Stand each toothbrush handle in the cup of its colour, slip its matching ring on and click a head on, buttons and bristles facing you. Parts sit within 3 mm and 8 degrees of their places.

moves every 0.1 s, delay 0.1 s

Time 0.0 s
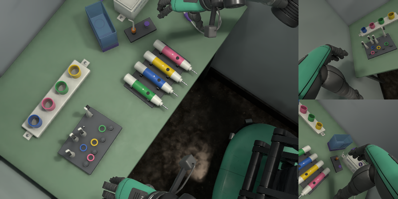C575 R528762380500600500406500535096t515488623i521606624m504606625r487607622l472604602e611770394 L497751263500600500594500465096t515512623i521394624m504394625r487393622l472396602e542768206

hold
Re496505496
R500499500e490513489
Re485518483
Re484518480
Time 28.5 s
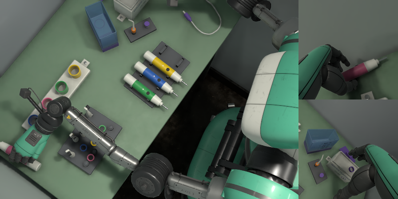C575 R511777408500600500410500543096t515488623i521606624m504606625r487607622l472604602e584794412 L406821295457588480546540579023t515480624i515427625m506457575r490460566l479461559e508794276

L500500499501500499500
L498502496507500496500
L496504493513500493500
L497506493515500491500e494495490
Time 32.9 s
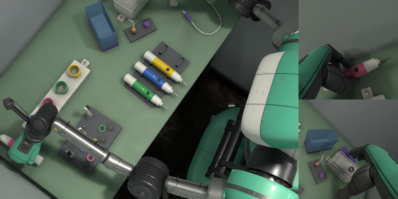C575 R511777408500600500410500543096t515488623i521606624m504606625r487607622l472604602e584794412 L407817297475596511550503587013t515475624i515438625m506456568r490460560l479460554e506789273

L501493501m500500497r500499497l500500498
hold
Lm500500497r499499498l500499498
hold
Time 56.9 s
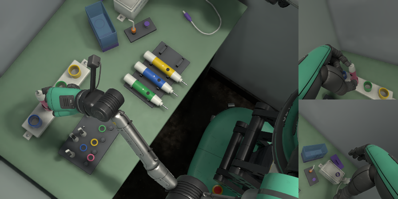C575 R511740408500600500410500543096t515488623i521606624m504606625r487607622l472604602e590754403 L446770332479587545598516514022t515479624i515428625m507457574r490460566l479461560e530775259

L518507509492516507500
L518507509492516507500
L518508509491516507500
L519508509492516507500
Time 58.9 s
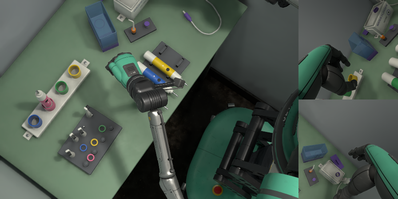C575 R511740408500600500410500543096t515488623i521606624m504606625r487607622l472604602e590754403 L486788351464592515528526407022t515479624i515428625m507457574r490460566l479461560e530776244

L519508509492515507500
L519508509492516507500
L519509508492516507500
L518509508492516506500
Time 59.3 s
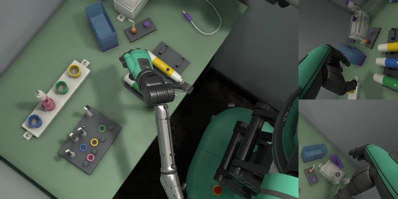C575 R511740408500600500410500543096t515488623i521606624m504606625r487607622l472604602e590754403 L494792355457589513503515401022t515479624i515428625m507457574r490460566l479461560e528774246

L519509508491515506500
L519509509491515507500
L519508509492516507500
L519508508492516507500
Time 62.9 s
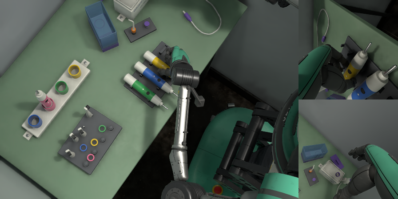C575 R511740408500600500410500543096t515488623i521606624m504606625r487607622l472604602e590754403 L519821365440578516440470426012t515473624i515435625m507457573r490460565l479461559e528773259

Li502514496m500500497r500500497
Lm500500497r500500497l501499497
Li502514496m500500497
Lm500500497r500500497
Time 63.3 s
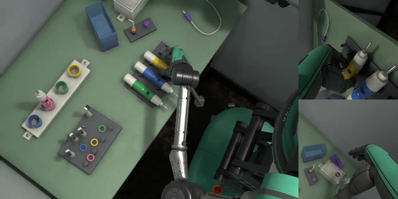C575 R511740408500600500410500543096t515488623i521606624m504606625r487607622l472604602e590754403 L519821365440578516440470426012t515472624i515435625m507457569r490460561l479461555e528774259

Lm500500497r500500497l500500498
L500498500
L502492502m500500497r500499498l500500498
L502485503
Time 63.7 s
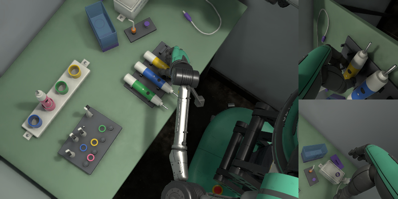C575 R511740408500600500410500543096t515488623i521606624m504606625r487607622l472604602e590754403 L519821365440578516440470426012t515472624i515435625m507457566r491460558l479460553e528773259

L495478501502497498500
L486475499505493496500m500499498r499499499l500499499
L482480497508490494500
L483486495509488492500
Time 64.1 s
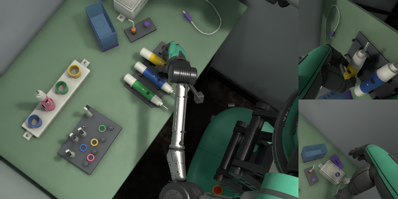C575 R511740408500600500410500543096t515488623i521606624m504606625r487607622l472604602e590754403 L515812366442580516445476420012t515472624i515435625m507456564r490459557l479460552e527772258

L484490495510486491500m500499499r500499499l500499499
L486492496511486491500
L487493496511487492500
L488493496510487492500
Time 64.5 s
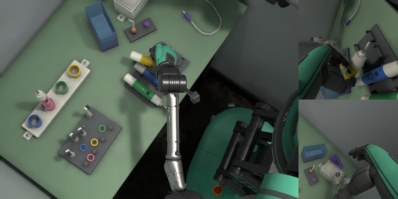C575 R511740408500600500410500543096t515488623i521606624m504606625r487607622l472604602e590754403 L509808364450585518460496408012t515472624i515435625m507455562r490458556l478459551e528774252

L487493495510486491500
L487493496511486491500
L487494496510486492500
L487494495510486492500
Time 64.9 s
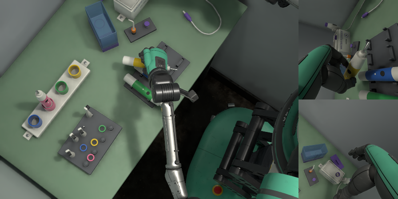C575 R511740408500600500410500543096t515488623i521606624m504606625r487607622l472604602e590754403 L504805362457588522480515403013t515473624i515435625m507455562r490458556l478458551e531777247

L488494495511486492500
L488494495511487491500
L488493496510487491500
L487494496510486492500
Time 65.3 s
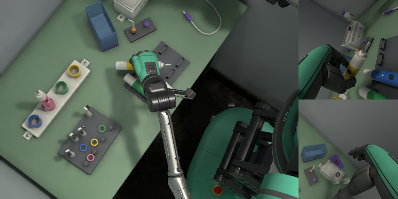C575 R511740408500600500410500543096t515488623i521606624m504606625r487607622l472604602e590754403 L498803360464589528503531405013t515473624i515436625m507455562r490458556l478458551e535781244

L488494496510486492500
L488494495510486491500
L487494495511486491500
L488495495511487492500
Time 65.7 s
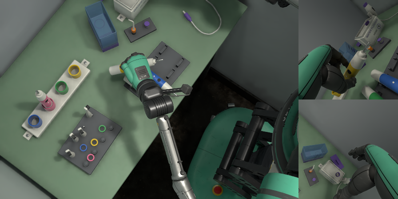C575 R511740408500600500410500543096t515488623i521606624m504606625r487607622l472604602e590754403 L493801359469589535527543414013t515473624i515436625m507455562r490458556l478458551e540786243

L488495495510487492500
L488494496510486492500e514509505
L487494495510486492500e515509507
L487494495510486491500e517510510
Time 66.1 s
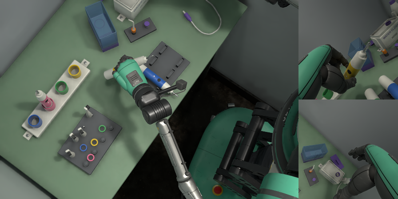C575 R511740408500600500410500543096t515488623i521606624m504606625r487607622l472604602e590754403 L488798357473586543549551429013t515473624i515436625m507455562r490458556l478458551e547790245

L488495495510486491500
L488494495510486492500
L488494495510486492500e510506508
L489495496510486491500e502502503
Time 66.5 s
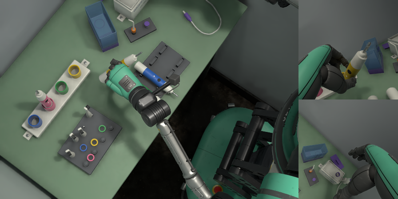C575 R511740408500600500410500543096t515488623i521606624m504606625r487607622l472604602e590754403 L482796355474582551569552450013t515473624i515436625m507455562r490458556l478458551e554794249

L488495496510486491500e499500502
L488494496510486492500e499499502
L488494495510486492500e498499502
L489494495510487492500e497498502
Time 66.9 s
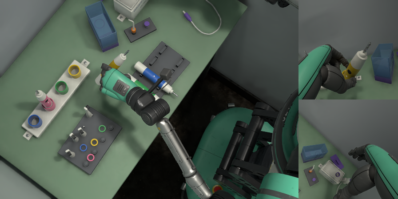C575 R510740408500600500410500543096t515488623i521606624m504606625r487607622l472604602e590754403 L477794354474577558583548473013t515473624i515436625m507455562r490458556l478458551e554795251

L489495496511487491500e496498503
L488495496511486491500e494497503
L488495496510486491500e493496503
L488494496510486492500e491495503
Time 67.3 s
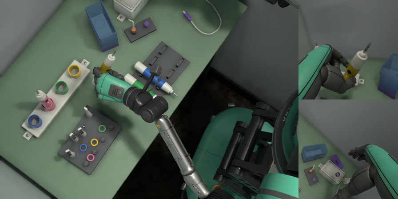C575 R511740408500600500410500543096t515488623i521606624m504606625r487607622l472604602e590754403 L471792352471571564592539498013t515473624i515436625m507455562r490458556l478458551e552794252

L489495496510486491500e490494503
L489495496510486491500e490495504
L488495496511487491500e493495506
L488496496511487491500e492494506
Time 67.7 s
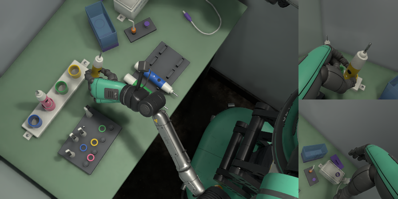C575 R511740408500600500410500543096t515488623i521606624m504606625r487607622l472604602e590754403 L465790350466564569594523526013t515473624i515436625m507455562r490458556l478458551e548791254

L488494496510486491500e488491505
L486495496509486492500e488492508
L482495496509488492500e488492509
L479496497508490493500e486490508
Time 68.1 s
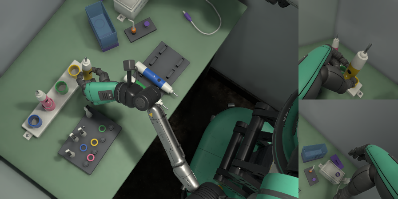C575 R511740408500600500410500543096t515488623i521606624m504606625r487607622l472604602e590754403 L459788349460558571589505546013t515473624i515436625m507455562r490458556l478458551e543787257

L483499500505494496500e488489505
L490504503e492492503
L496504502500499500500e496496501
hold
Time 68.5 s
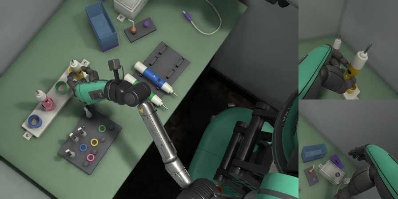C575 R510740408500600500410500543096t515488623i521606624m504606625r487607622l472604602e590754403 L453789349458557571586500551013t515473624i515436625m507455562r490458556l478458551e539784259

hold
hold
L496503507500501500500e494495503
L492509514500501499500e489489507
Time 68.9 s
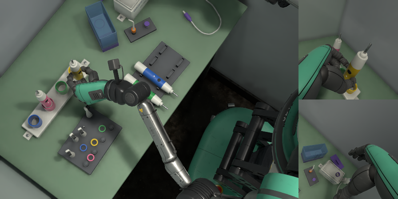C575 R511740408500600500410500543096t515488623i521606624m504606625r487607622l472604602e590754403 L453789349458557571586500551013t515473624i515436625m507455562r490458556l478458551e539784259

L488513518e490488513
L487514520500501499500
L489513518500501499500
L492509513500501499500
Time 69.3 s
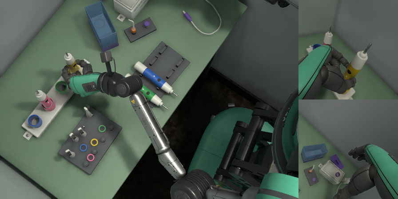C575 R510740408500600500410500543096t515488623i521606624m504606625r487607622l472604602e590754403 L447795357460557571587499550013t515473624i515436625m507455562r490458556l478458551e535780264

L497506507
L500505502
L500506500
L500508499
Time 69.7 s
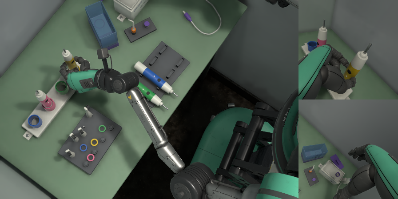C575 R511740408500600500410500543096t515488623i521606624m504606625r487607622l472604602e590754403 L446798360460558571587498550013t515473624i515436625m507455562r490458556l478458551e535778269

L501510499
L501511499
L500510500
L500509500
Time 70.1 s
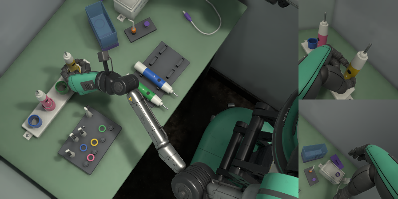C575 R510740408500600500410500543096t515488623i521606624m504606625r487607622l472604602e590754403 L446803360460558571587498550013t515473624i515436625m507455562r490458556l478458551e536779269

L501506500
L501504500
Lt502486496r500499499
hold
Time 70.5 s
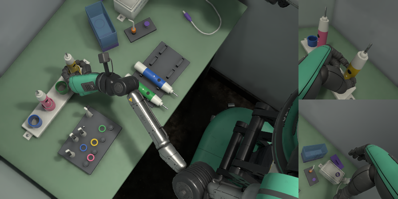C575 R511740408500600500410500543096t515488623i521606624m504606625r487607622l472604602e590754403 L446805360460558571587498550013t515473624i515436625m507455562r490458556l478458551e537779269

hold
Lt502489497i502510497
Lt500496499i500504499
L500499500t500501500i500499500
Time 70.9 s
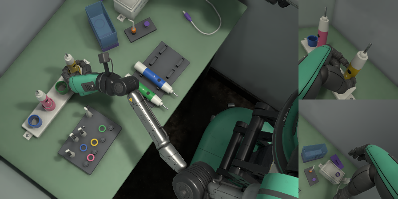C575 R511740408500600500410500543096t515488623i521606624m504606625r487607622l472604602e590754403 L446805360460558571587498550013t515473624i515436625m507455562r490457556l478458551e537779269

L500498499t500501500i500499500
L503495494t500502500i500498500
L507490489t500502500i500498500
L512483484498503502500t500505500i500494500m500501502r500501502l500501501
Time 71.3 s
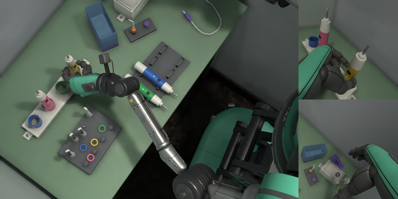C575 R510740408500600500410500543096t515488623i521606624m504606625r487607622l472604602e590754403 L447803358460558571587498550017t515475624i515433625m507455562r490457556l478458551e537781266

L516479483495507505500t500504500i500495500m500501506r500501504l500501503e498506468
L519480487492511507500t500502500m499500507r500503505l500501503e495501468
L518482494490515509500m499500506r500501506l501501506
L516485500488516510500m500500506r500501503l500500504
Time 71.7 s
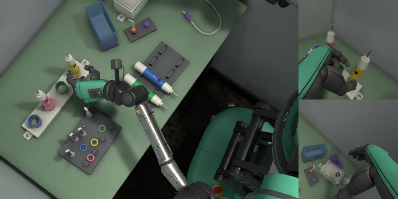C575 R511740408500600500410500543096t515488623i521606624m504606625r487607622l472604602e590754403 L454795352464561571592509539022t515479624i515428625m506456568r490459560l478460553e536782256

L515489502488517511500m500500502r500500502l500500502
L515490502488517511500m500500502r500500502l500500502
L516491502488516510500m500500502
L517493502488516510500m500500502r500500502
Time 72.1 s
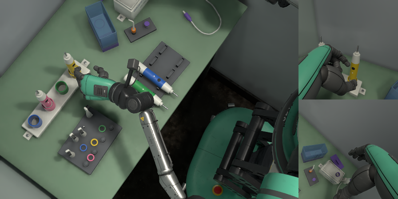C575 R511740408500600500410500543096t515488623i521606624m504606625r487607622l472604602e590754403 L461791353471569567595529512022t515479624i515428625m506456572r490460563l478460557e533779248

L517494502489517511500m500500502r500500502l500500501
L517495503489517511500e489486484
L517496503488516510500
L517497502488516510500l501501501
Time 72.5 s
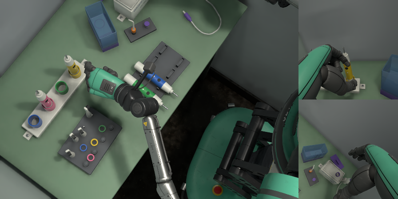C575 R511740408500600500410500543096t515488623i521606624m504606625r487607622l472604602e590754403 L469789354475577559587545479022t515479624i515428625m506456574r490460566l478460559e528773240

L517497502488517510500
L518497503488517510500
L518497503488516510500
L518498503488516510500
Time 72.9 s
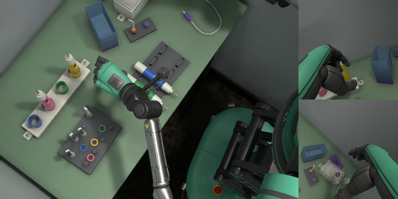C575 R511740408500600500410500543096t515488623i521606624m504606625r487607622l472604602e590754403 L476788355476582552573550454022t515479624i515428625m506456574r490460566l479461560e525768236

L518499503489516510500
L518499502489516510500
L518499502488517510500e489477498
L518500502488517511500e489476500
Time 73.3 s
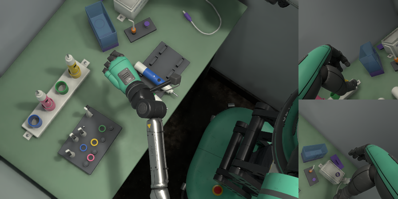C575 R511740408500600500410500543096t515488623i521606624m504606625r487607622l472604602e590754403 L484788356474587543551550430022t515479624i515428625m506456574r490460566l479461560e521761234

L518501503488516511500
L518502503488516510500
L518502503488516510500
L518502503488516510500
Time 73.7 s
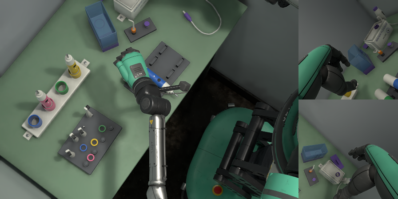C575 R511740408500600500410500543096t515488623i521606624m504606625r487607622l472604602e590754403 L491789357469589533524541412022t515479624i515428625m506456574r490460566l479461560e517752235

L519503503488516510500
L519505502488517510500
L518506502488517510500
L516507502488516510500
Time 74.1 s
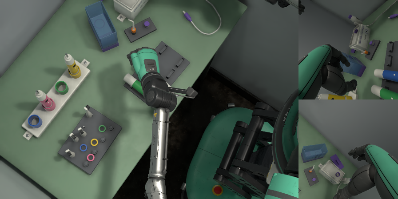C575 R511740408500600500410500543096t515488623i521606624m504606625r487607622l472604602e590754403 L499791358462589526496526404022t515479624i515428625m506456574r490460566l479461560e514744238

L516509502488516510500
L515511502488516511500
L514512502488516511500
L513514502488516510500
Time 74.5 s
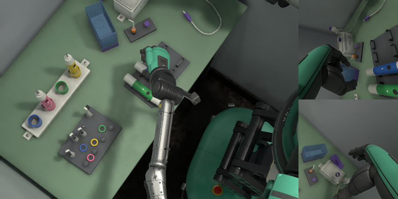C575 R511740408500600500410500543096t515488623i521606624m504606625r487607622l472604602e590754403 L506796358452586519467503406022t515479624i515428625m506456574r490460566l479461560e512736246

L512515501488516510500e499486521
L511516501488516510500
L511517501488516510500
L511521500490514509500
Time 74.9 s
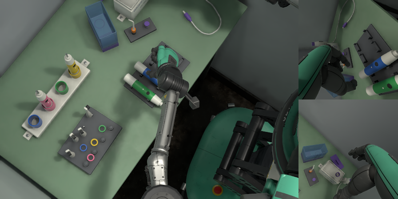C575 R511740408500600500410500543096t515488623i521606624m504606625r487607622l472604602e590753403 L510802359445582517449483416022t515479624i515428625m506456574r490460566l479461560e512732252

L509524499492511507500
L505522497495506504500
L500515496
L499507498
